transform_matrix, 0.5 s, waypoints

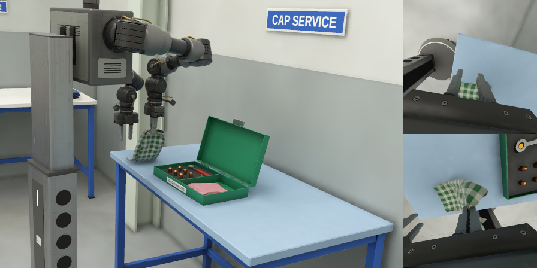R 365 18 161, -3 1 -100, -13 -99 0, 3. L 350 225 86, 0 0 -100, 99 -16 0, 32. Base. Camera -833 -1734 659, 63 74 -23, 77 -64 5
right matrix: 0.991 -0.134 -0.028 0.365 -0.134 -0.991 0.008 0.018 -0.029 -0.004 -1.000 0.161; gripper: 0.003
left matrix: 0.161 0.987 -0.001 0.350 0.987 -0.161 -0.003 0.225 -0.003 -0.001 -1.000 0.086; gripper: 0.032
base: 0.000 0.000 0.000

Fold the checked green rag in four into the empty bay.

right matrix: 0.984 -0.119 -0.130 0.364 -0.118 -0.993 0.014 -0.035 -0.131 0.001 -0.991 0.274; gripper: 0.000
left matrix: 0.161 0.987 -0.001 0.350 0.987 -0.161 -0.003 0.225 -0.003 0.000 -1.000 0.086
